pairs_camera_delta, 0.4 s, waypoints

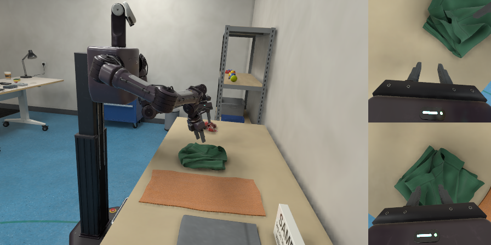R 93 91 1428, 28 84 47, 52 28 -81, 45. L 137 -2 1618, 17 99 4, -93 17 -31, 42. Base. Camera 1417, 6 -95 -29

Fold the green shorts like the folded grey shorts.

R: position x=+19 y=+46 z=+32 rotation rx=-0.5 ry=-12.1 rz=-1.2 | L: position x=+0 y=+0 z=+0 | base forward=+0 left=+0 turn_left=+0.0
